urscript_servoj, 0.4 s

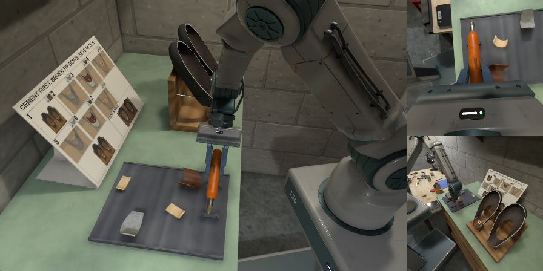R joints 7 41 -49 129 62 68 6, 354 -170 97, 17 51 -84, 95 -32 0, 25. Torso joints 554. Camera 501 311 665, -17 -73 -66, -98 19 4
servoj([0.1215, 0.7089, -0.8555, 2.2549, 1.0906, 1.1915, 0.0962])
rq_move(197)
set_torso([0.554])

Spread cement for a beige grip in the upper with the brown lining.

servoj([0.2395, 0.8828, -0.6769, 2.2327, 1.2406, 1.2523, -0.0490])
rq_move(255)
